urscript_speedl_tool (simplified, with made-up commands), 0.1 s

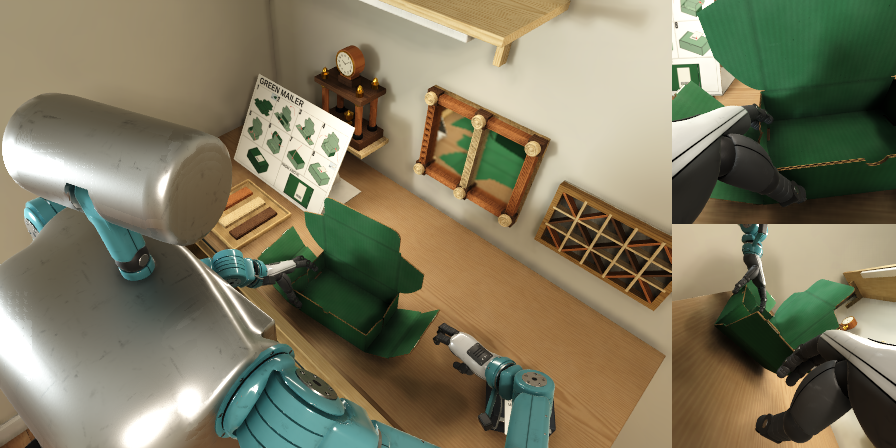R 249 927 487, -15 89 44, -56 -44 70, 49, tips 15 15 124, 21 79 125, 4 79 125. L -82 955 656, 51 82 -28, -37 -8 -93, 93, tips 11 -24 127, 24 -130 107, 3 -135 105. Base. Camera 1000, 0 73 69, 100 0 0

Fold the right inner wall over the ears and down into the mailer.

right: speedl(in_tool([0.000, 0.000, 0.000, 0.00, 0.00, 0.00]), a=5)
right: rq_move(123)
right: set_thumb([0.000, 0.000, 0.000])
right: set_index([0.000, 0.000, 0.000])
right: set_middle([0.000, 0.000, 0.000])
left: speedl(in_tool([0.000, 0.000, 0.000, 0.00, 0.00, 0.00]), a=5)
left: rq_move(46)
left: set_thumb([0.000, 0.000, 0.000])
left: set_index([0.000, 0.000, 0.000])
left: set_middle([0.000, 0.000, 0.000])
set_base([0.000, 0.000, 0.00])
